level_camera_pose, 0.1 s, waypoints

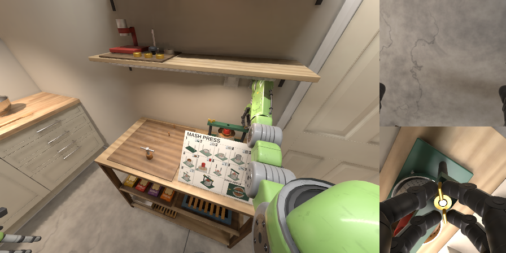R 362 494 615, 0 100 0, 28 0 -96, 2, tips 18 -12 147, 18 7 147, -18 11 148, -18 -9 147. L -639 605 94, -15 96 23, 97 19 -17, 126, tips 18 74 147, 18 -74 147, -18 -74 147, -18 74 147. Base. Head -20 39. Camera 1562, 0 63 78, 100 0 0
R590623404500600500528500404002t500500500i500500500m500500500r500500500 L340651274485596523597519483126t500500500i500500500m500500500r500500500 B500500500 E500500

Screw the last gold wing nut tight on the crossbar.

R590623404500600500494500400000t500500501i500499499m500497498r500505500 B499500500 E499500
